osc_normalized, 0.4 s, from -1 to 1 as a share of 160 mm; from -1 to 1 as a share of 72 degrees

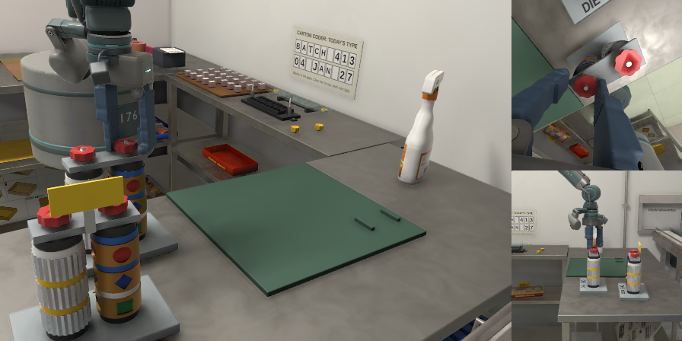R 513 -359 192, 0 1 -100, -94 -34 0, 45. Camera 1083 -844 477, -48 78 -41, 83 55 7

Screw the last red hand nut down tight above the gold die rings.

[0.000, 0.003, 0.001, 0.000, 0.003, -0.026, 0.50]
